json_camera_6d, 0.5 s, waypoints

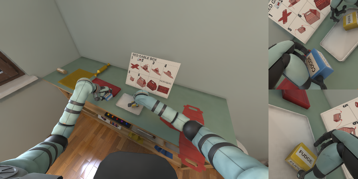R 10 100 706, 0 68 73, -23 -71 66, 42, tips 13 1 101, 13 76 100, 5 37 63. L -194 50 645, 0 68 73, -57 60 -56, 32, tips 13 -10 92, 13 -72 97, 5 -37 53. Base. Head 4 44. Camera 626, 0 -68 -73
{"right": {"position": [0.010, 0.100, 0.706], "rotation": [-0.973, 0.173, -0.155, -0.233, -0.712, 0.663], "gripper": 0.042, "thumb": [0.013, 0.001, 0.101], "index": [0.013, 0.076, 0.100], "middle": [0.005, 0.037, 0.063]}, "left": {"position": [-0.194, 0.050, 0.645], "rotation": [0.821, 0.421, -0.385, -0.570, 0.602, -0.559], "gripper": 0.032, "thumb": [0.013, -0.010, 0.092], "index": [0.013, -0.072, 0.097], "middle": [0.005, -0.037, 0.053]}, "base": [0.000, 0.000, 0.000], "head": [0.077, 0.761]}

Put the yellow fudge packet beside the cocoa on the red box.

{"right": {"position": [0.010, 0.118, 0.724], "rotation": [-0.972, 0.174, -0.156, -0.234, -0.714, 0.660], "gripper": 0.030, "thumb": [0.013, 0.011, 0.091], "index": [0.013, 0.067, 0.091], "middle": [0.005, 0.037, 0.063]}, "left": {"position": [-0.193, 0.050, 0.644], "rotation": [0.821, 0.421, -0.385, -0.571, 0.602, -0.558], "gripper": 0.018, "thumb": [0.012, -0.016, 0.091], "index": [0.014, -0.065, 0.097], "middle": [0.005, -0.038, 0.053]}, "base": [0.000, 0.000, 0.000], "head": [0.077, 0.761]}
